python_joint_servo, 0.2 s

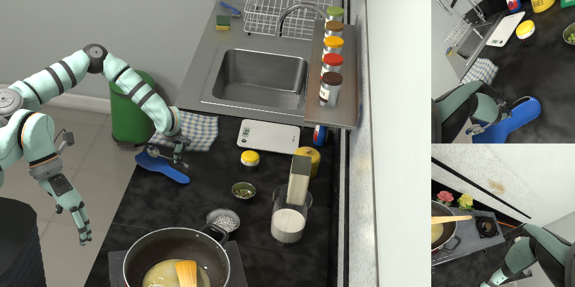R joints 155 76 -109 97 142 -123 121, 462 -273 486, -1 1 -100, 79 -61 -1, 81, tips 13 -10 103, 18 89 104, 3 90 105. L joints 97 79 -113 89 105 -76 130, 518 455 73, -6 -25 -97, -23 -94 25, 0, tips 12 -34 104, 18 -42 105, 3 -46 105. Torso joints 234. Camera 841 -1091 1380, -10 78 -61, 98 17 6
right.servo_j([2.697, 1.324, -1.897, 1.690, 2.474, -2.145, 2.108])
right.gripper.move(0.081)
right.move_thumb(0.013, -0.010, 0.103)
right.move_index(0.018, 0.089, 0.104)
right.move_middle(0.003, 0.090, 0.105)
left.servo_j([1.699, 1.383, -1.978, 1.549, 1.825, -1.328, 2.277])
left.gripper.move(0.000)
left.move_thumb(0.012, -0.034, 0.104)
left.move_index(0.018, -0.042, 0.105)
left.move_middle(0.003, -0.046, 0.105)
torso.move(0.234)

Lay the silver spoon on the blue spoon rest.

left.servo_j([1.700, 1.382, -1.978, 1.549, 1.825, -1.331, 2.275])
left.move_thumb(0.018, -0.061, 0.090)
left.move_index(0.016, -0.022, 0.094)
left.move_middle(0.004, -0.034, 0.098)
